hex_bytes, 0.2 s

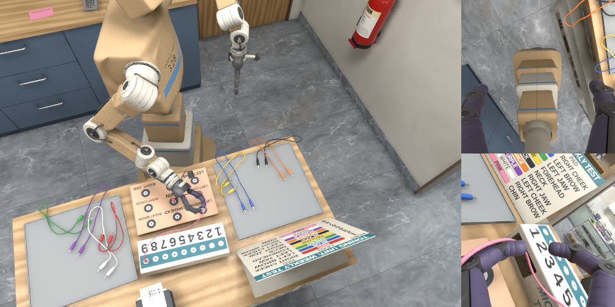R -62 1192 403, 75 25 -62, -32 -68 -66, 24, tips 0 -21 130, 0 19 130. L 60 1044 931, 0 100 0, -1 0 -100, 126, tips 0 75 146, 0 -74 147. Base. Camera 1310, 3 88 48, 100 -3 0

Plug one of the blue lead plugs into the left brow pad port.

9596F991397876E413D788007E87FC8007D27FA800800800800800800000800800800800800800800800800
